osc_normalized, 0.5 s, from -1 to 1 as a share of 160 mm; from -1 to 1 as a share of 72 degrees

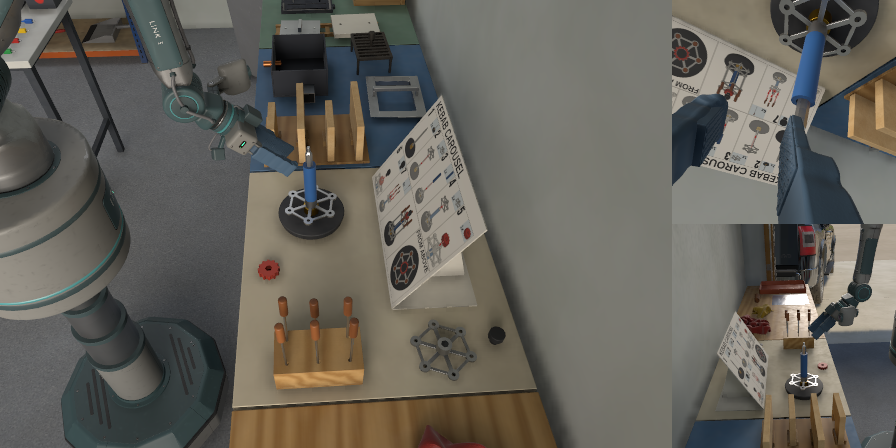R 541 -108 246, 71 -13 -69, 18 98 -1, 46. Base. Camera 290 -887 944, 28 59 -75, 90 -43 1

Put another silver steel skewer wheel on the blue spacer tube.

[0.004, -0.010, -0.003, 0.000, 0.000, 0.000, -0.03, 0.098, -0.566, 0.001]
